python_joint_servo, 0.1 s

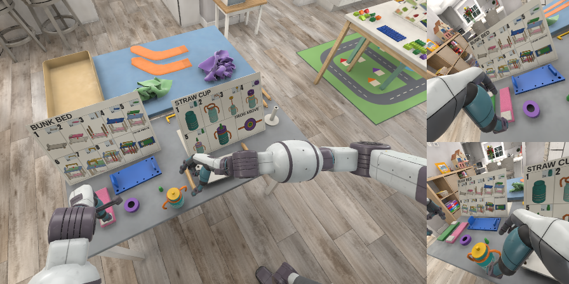R joints 31 38 -49 117 -162 53 -88, 589 5 131, 10 69 -72, 97 -24 -9, 57, tips 21 5 153, 21 111 155, 9 55 92. L joints 45 49 -43 103 34 -67 41, 714 292 159, 0 0 -100, -100 0 0, 47, tips 21 -12 153, 21 -104 155, 8 -55 93. Torso joints 554. Camera 312 146 896, 38 -37 -85, -69 -73 1
right.servo_j([0.545, 0.656, -0.860, 2.037, -2.836, 0.919, -1.533])
right.gripper.move(0.057)
right.move_thumb(0.021, 0.005, 0.153)
right.move_index(0.021, 0.111, 0.155)
right.move_middle(0.009, 0.055, 0.092)
left.servo_j([0.788, 0.853, -0.750, 1.791, 0.600, -1.174, 0.715])
left.gripper.move(0.047)
left.move_thumb(0.021, -0.012, 0.153)
left.move_index(0.021, -0.104, 0.155)
left.move_middle(0.008, -0.055, 0.093)
torso.move(0.554)

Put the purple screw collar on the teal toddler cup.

right.servo_j([0.468, 0.621, -0.781, 2.035, -2.843, 0.891, -1.602])
right.move_thumb(0.022, 0.005, 0.153)
right.move_index(0.021, 0.110, 0.155)
right.move_middle(0.009, 0.055, 0.093)
left.servo_j([0.787, 0.852, -0.751, 1.790, 0.599, -1.175, 0.715])
left.move_index(0.021, -0.103, 0.155)
